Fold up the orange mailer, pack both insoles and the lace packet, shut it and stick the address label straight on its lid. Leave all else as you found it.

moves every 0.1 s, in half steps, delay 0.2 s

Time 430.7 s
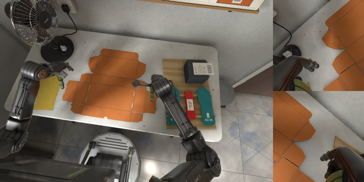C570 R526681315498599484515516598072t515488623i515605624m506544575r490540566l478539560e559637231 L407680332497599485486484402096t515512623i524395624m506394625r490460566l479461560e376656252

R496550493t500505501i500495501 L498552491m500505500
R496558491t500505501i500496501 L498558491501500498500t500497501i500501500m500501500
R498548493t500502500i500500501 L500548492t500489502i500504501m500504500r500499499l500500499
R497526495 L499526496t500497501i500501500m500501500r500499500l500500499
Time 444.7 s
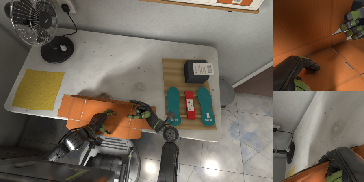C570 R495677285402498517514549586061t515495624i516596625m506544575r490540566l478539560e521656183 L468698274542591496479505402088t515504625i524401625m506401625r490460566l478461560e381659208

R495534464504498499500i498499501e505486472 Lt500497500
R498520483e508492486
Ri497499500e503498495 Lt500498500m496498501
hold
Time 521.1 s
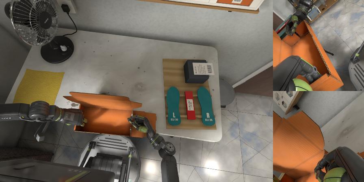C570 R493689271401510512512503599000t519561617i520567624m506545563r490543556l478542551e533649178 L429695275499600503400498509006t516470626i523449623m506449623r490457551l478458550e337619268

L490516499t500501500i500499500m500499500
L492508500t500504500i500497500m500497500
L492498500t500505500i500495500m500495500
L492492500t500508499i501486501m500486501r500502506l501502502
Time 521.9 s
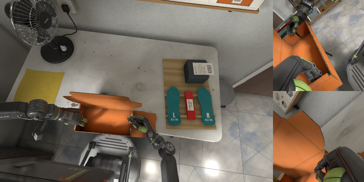C570 R493689271401510512512503599000t519561617i520567624m506545563r490543556l478542551e533649177 L428693275498600499400498508027t515477625i524434625m506434625r491460559l478460554e336618267

Lr500500509l500501504
Lt500499500m500499500r500499510l500500502
Lt500493500i500505500m500504500r500498507
Li500506500r500499503
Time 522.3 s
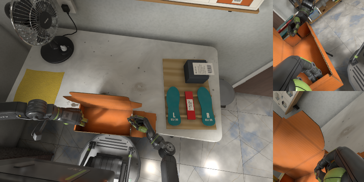C570 R493689271401510512512503599000t519561617i520567624m506545563r490543556l478542551e533649178 L428693275499600500400499508027t515475625i524432626m506433625r490461564l478461559e336618267

L500514500i500506500r500499501
Lt500494500i500506500m500505500
L498514501t500495500i500506500
L496516501t500500499i500506499m500504500
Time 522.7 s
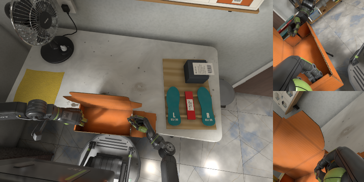C570 R493689271401510512512503599000t519561617i520567624m506545563r490543556l478542551e533649178 L428693275499600500400499508015t515468625i524439626m506437625r490460563l478461559e336618267

L496516501t500500499i500506499m500505500
L496518501i500506500
L496520501m500505500
L494522500i499499500m500505500
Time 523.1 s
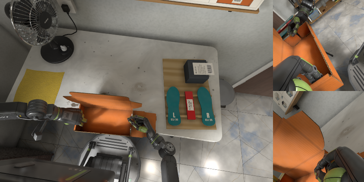C570 R493689271401510512512503599000t519561617i520567624m506545563r490543556l478542551e533649178 L428693275499600500400499508009t515469624i524446625m506443625r490460562l478461559e336618267

L492522500i499498499m500505500
L492524500t501491498i498507498m500503498
L492526500t503472489i497516494m499511493r500500503l501499498
L490526499t505457478i494524489m499518488r500499501
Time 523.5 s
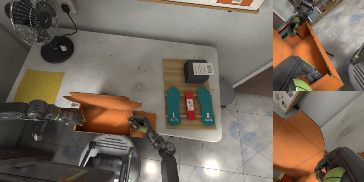C570 R493689271401510512512503599000t519561617i520567624m506545563r490543556l478542551e533649178 L429693275499600501400499508007t515469624i523446625m506447626r490460560l478461559e336618267

L490528499t507454473i493524487m499519487r500499499l501499497
Lt507454472m499519487r499499498
L490528499m499518488l500500498
Ll500500498
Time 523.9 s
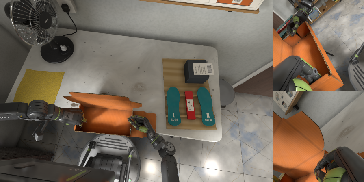C570 R493689271401510512512503599000t519561617i520567624m506545563r490543556l478542551e533649178 L429694275499600501400499509002t515467624i524450625m505449623r490456558l479460556e337618267

Lt507454473r500501499l500500498
hold
Li493524487r500501499l500499498
Rt498500500i497493498 L490526499t506457475i493522488m498517489l500499498
R499518498t498497502i497496499 L490522499t504463482i494519491m499513492r500500499
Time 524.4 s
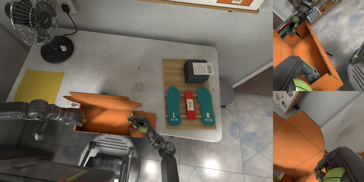C570 R493689271401510512512503599000t519561617i520567624m506545563r490543556l478542551e533649178 L429694275499600500400499509002t515467624i524450625m506449623r490456556l478460554e337619268

R499516498t498496502i497498499 L490518499t503470487i496515493m499510494l500499498
R499514498t498495502i497499499 L492512500t502478492i496511495m500507497l500499498
R499510498t498494502i497500499 L492508500t502482494i498510496m500506498
R499508498t498494503i497501500 L494504500t502485495i501510496m499505498
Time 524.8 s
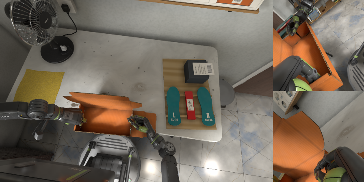C570 R493689271401510512512504599000t518559618i519567625m506545563r490543556l478542551e533649177 L428694275499600499400499508003t515466624i520448626m507448624r490456555l478458552e336618267

R499506498 L496498499t501487497i500509497m499505498
R501504498t498496502i497502500 L499494498t500488497
R501502498t498496502 L500492500t500488497i498508497m500504498
R501502498 L500494500t500489497
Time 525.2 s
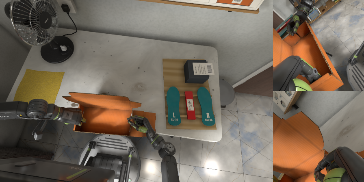C570 R493689271401510512512505599000t517556620i518568625m506545563r490543556l478542551e534648177 L428693275498600499400499508005t516467624i525448626m506447624r490456555l478458551e336618267

L500496500
Ri499502500 Lt500490497i498507497m499503498
hold
Rt499500500i499500500 Lt500488496i497508497m499504498r500501501
Rt500505497i500495498 L498502499t501483494i496511496m499507497
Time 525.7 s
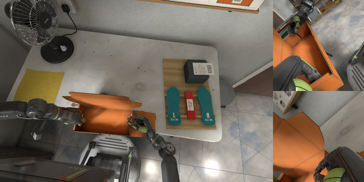C570 R493688271401510512512506599000t517554621i517568624m506545563r490543556l478542551e534648176 L428692275498600499400499508005t516467624i525448626m506447624r490456555l478458551e336618267

R500502500t500506497i500494498 L499506498e499496504
L499508498500498500500t501483494
L498506499
R500500500 L498506499
L496510499
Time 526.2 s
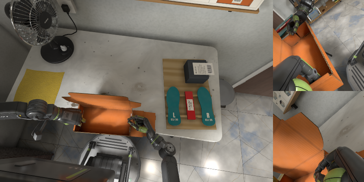C570 R493688271401510512512506599000t517555620i517566624m506545563r490543556l478542551e534648176 L428694275499600499400499507004t515467624i523448626m505448624r490457556l478458551e336617267

L496512499
L494514498
L494516498
L494520498
L494522498
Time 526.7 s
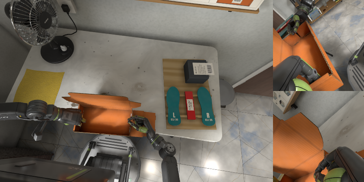C570 R493688271401510512512507599000t517555620i517566624m506545563r490543556l478542551e534648176 L428694275499600499400499507004t515468624i523449626m505448624r490457555l478458551e336618267

L492524498
L492526500
L492530500
L490532499
R498500501 L490534499
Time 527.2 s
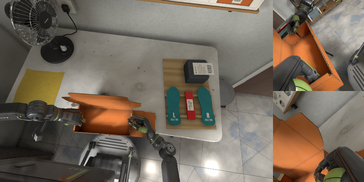C570 R493688271401510512512506599000t517556620i517566624m506545563r490543556l478542551e534648176 L428694275499600500400499507004t516468624i523449626m505449623r490457554l478458551e336618267

hold
hold
hold
Lt502469488i496514493m500509495l501501501
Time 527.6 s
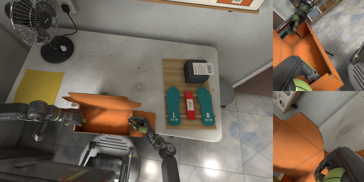C570 R493688271401510512512507599000t517556620i517566624m506545563r490543556l478542551e534648176 L428695275499600501400499508004t516469624i523450625m505450623r490457554l478458551e336618267

L486532496t505455476i494522488m499516490r500500503
Lt506452472i492523487m499517488l501500501
L485530496i490521488m498517489
L485530496494498500500r500500502l500499500
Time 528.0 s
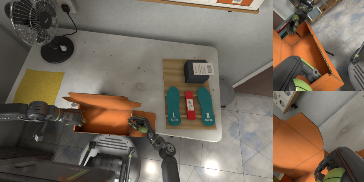C570 R493688271401510512512507599000t517556620i517566624m506545563r490543556l478542551e534648176 L428695275499600502400499508003t516468624i525451625m506451623r490457553l478459551e336618267

Li492523487
L486530496495498505500
L486530496494498507500
L486530496494496507500
L486530496495496509500
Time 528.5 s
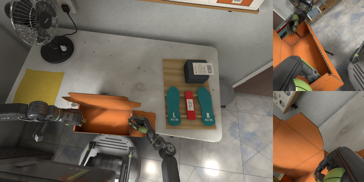C570 R494688271401510512512507599000t517556620i517566624m506545563r490543556l478542551e534648176 L428695275497600501400497508002t516468624i524450625m506450623r490457553l478458551e336619267

L488530497495498509500
L488530499495500509500
L488530499495500509500
L488530499497498510500
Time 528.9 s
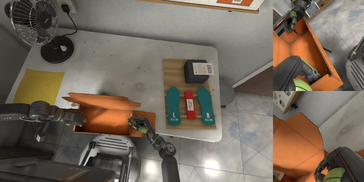C570 R493688271401510512512507599000t517556620i517566624m506545563r490543556l478542551e534648176 L428695275493600501400493507002t516468624i524451625m506450623r490457553l478458551e338620268

L488530499497498510500e508520494
L488530499497500510500e508522492
L486530498498500508500
hold
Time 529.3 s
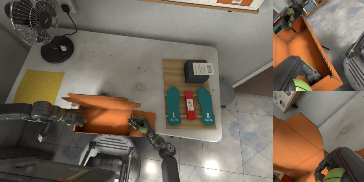C570 R493688270401510512512506599000t517556620i517566624m506545563r490543556l478542551e534648176 L428695275488599501401488506003t516468624i524451625m506451622r490457554l478458551e339623268

hold
L486528498498500501500t506455475i493521488m499515491
L484528498496500499500t504461481i494517491m499512493l501500499
L484526498497500497500t503468487i496514494m500509496
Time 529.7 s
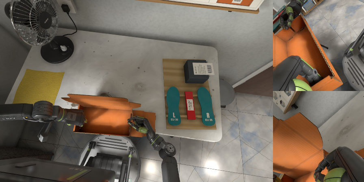C570 R493688270401510512512506599000t517555620i517566624m506545563r490543556l478542551e534648176 L428695275487599501401487506003t516468624i524451625m506451622r490457555l478458551e339623268

L484526498497498497500t502475491i497510495m500505498
Lt502478493i498509496m499504499
L484528498t501481494i502508497m498503499
L484530498t501482495i499507497m499502499
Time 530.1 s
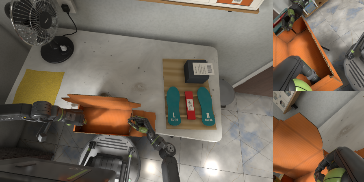C570 R494688271401510512512506599000t517556620i517566624m506545563r490543556l478542551e534648176 L428695275490599501401490507004t516469624i523451625m507450623r490456555l478458550e338622267

L484530498t501483496i498506498m499501500
Lt500484496i498505498
L482532497t500484496
Lt500485496l500500501
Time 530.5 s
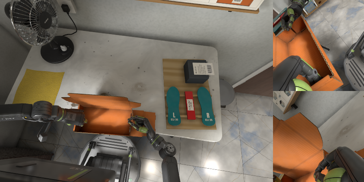C570 R494688271401510512512506599000t517556620i517566624m506545563r490543556l478542551e534648176 L429696275490599501401489507005t516470625i523451625m506450623r490457554l478458550e339622267

L482532497i499504498
L483534495494498498500
Lt500485496
L481534495m501500500
hold
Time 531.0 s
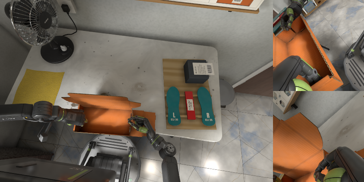C570 R494688271401510512512506599000t517556620i517566624m506545563r490543556l478542551e534648176 L429696275489599502401489507005t516471625i523452625m506451623r490457553l478458551e339623267

Lt500485496
hold
L481532495t500489497i499503499r500500502
R498500501 L481524495493496496500t500496499i500501500r500500501
L481516495493496494500t500501500i500499500m500499500
R497498503 L486506496494496492500t500503500i500497500m500496500r500500501
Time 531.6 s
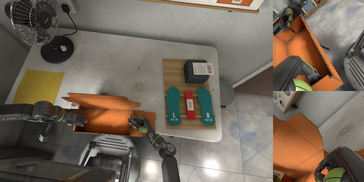C570 R494688271401510512512507599000t517556620i517566624m506545563r490543556l478542551e534648176 L428696275489599502401489507006t516472625i523451625m507450623r490457552l478458551e339623267

R499496502 L492498498496498493500t500504500i500494500m500494500
L497490497496498491500t500504499i500486500m500488501r500501504l501502503
R500496500t498487505i498501502m500499511r500498510l501497509 L501484498t500501499m500490502r500502508l501503504
Lt499497499m500492502l501501503
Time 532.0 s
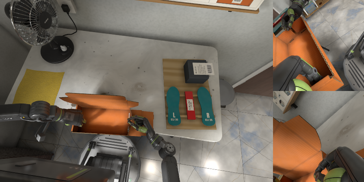C570 R493688271401510512512507599000t517556620i517566624m506545563r490543556l478542551e534648176 L427696274492600500401492507014t516476625i523447625m507446623r490457553l478458551e336621265

Rt498489504r500498509 L502494501t499494500r500501509l501502503
Ri500496500 L500498500501500498500l501502503
Ri500495500 Lt500494500l501502503
Ri500495500m500500501 Lt500494499r500500503l500500502
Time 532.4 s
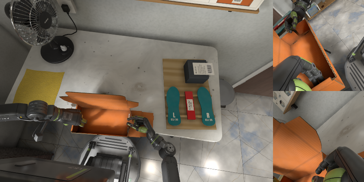C570 R493688271401510512512507599000t516545624i515567626m506543573r490540566l479539559e535648176 L427694274495600499400495506024t515475625i523436625m507437625r490460562l478461555e336620265

R500498500i500495500 L500498500t500493499r500500503
R499496502502500501500i500495500 L500490500501500498500t500493498r500500504l500499501
R499496502502500499500i500495500 L502482499501502496500t500492498l500500501
R499496502502500499500i501495500 L502484499l500500501
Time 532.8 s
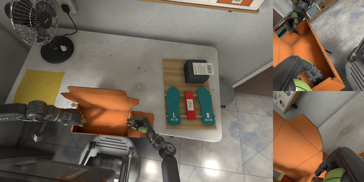C570 R493687271401510512512507599000t516544624i515561626m506543574r490540566l479539560e535648176 L427693274495600499400495506022t515473625i523436625m507436625r490459565l478462558e335619265

Ri501494500 L500492500500500500500i501500501
Ri501494500 Lt500493499
Ri501494499 Lr499501500
Rt500508497i501491497m500500499r500500499l500500499 Lm499501500
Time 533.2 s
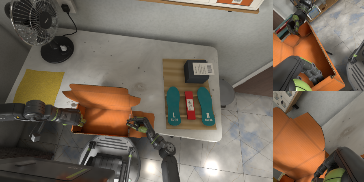C570 R493687271401511512512505599000t515543625i516556626m506543574r490540566l479539560e534648176 L427691274496600500400496507021t515471624i524435626m507435625r490459567l478461559e335619264

Rt501509496i502491496m500500497r500500497l501500497
Rt500506498i500495498
Rm500500497r500500497 Lt500494498i499502499m500502499r500501499
Rt500504499i500496499m500500497r500500497l500501498
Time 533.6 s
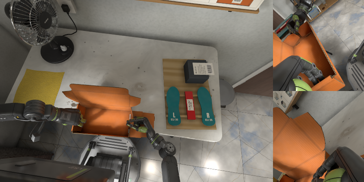C570 R493687271401511512512505599000t515543624i517553626m506544573r490540564l479539558e534648176 L427691274496600500400496507020t515470625i524435626m506435626r489460567l478461559e335619264

Rm500500497r500501498 Lr501500499
Rt500504498 Lt501494498r501500499
Rr500501499
Rl500500499 Lt501488497i499505499m500505498r500500499
L499500498t502478493i499510497m500510496r500500497l501499498
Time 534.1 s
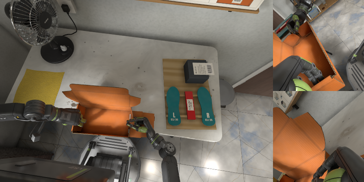C570 R493687271401511512512505599000t515543624i516554626m506544569r490541561l479540555e534648176 L427691274496600500400496507020t515471624i524436625m506435625r490460566l478461559e335619264

Lt503468488i498515495m499514494l501499497
L499500498499500502500r500500497
L499500498i498513495m499512495r500500497l501499498
L498500499l501499498
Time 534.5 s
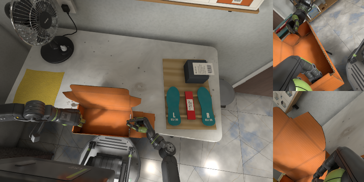C570 R493687271401511512512505599000t515543624i516554626m506544569r490541561l479540555e534648176 L426691274495600500400495507009t515464623i523440624m506440624r490459563l479460557e335619264

Ri501496499 L498502501500502500500i498513495r500500497l500500498
L498502506l500500498
Rt500503499i501497499 L500500508500502500500r500499497l500500498
L501498511501504498500
